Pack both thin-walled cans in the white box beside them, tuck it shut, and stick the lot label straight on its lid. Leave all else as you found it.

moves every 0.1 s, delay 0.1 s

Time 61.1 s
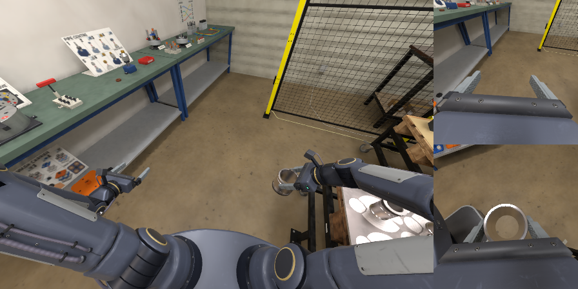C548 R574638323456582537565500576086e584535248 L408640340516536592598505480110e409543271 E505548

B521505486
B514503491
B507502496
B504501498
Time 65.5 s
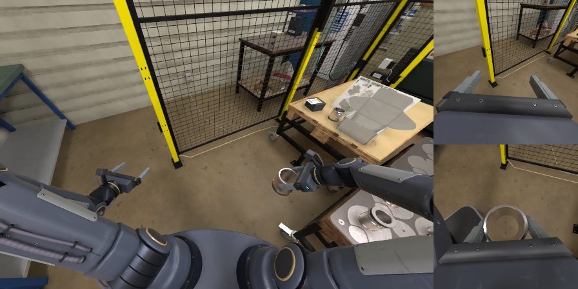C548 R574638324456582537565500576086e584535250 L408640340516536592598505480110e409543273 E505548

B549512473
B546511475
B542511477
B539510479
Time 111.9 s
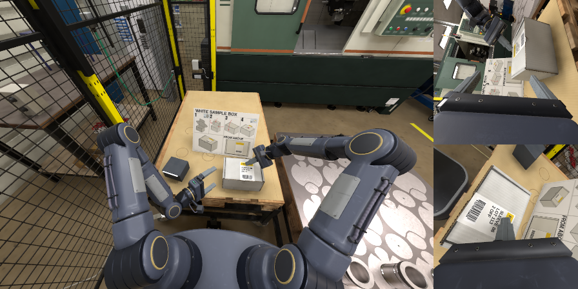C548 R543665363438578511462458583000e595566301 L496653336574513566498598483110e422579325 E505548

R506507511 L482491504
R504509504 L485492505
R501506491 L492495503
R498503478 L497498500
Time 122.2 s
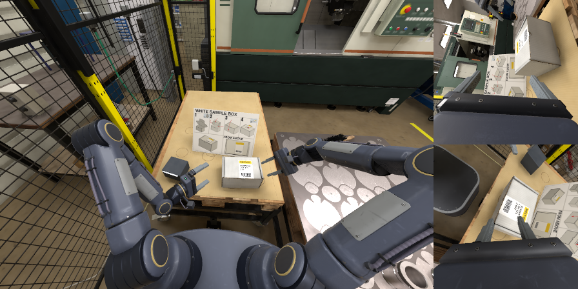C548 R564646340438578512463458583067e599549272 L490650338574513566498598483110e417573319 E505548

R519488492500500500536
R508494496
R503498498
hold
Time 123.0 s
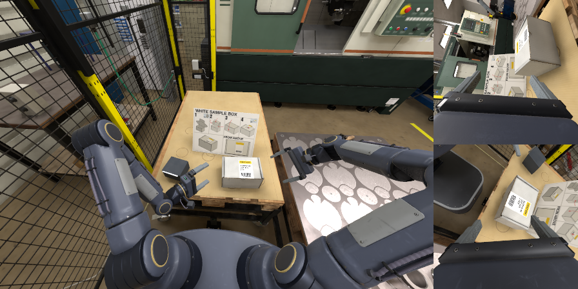C548 R571642337438578511462458583110e599547269 L490650338574513566498598483110e417573319 E505548

hold
hold
hold
hold
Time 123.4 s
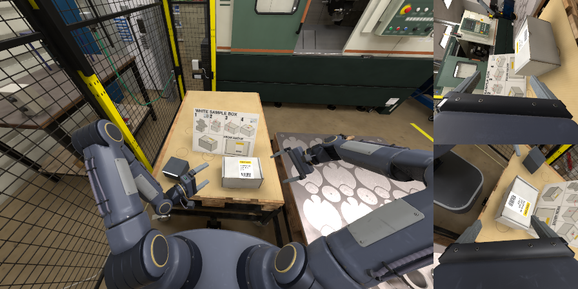C548 R571642337438578511462458583110e599547269 L490650338574513566498598483110e417573319 E505548

done
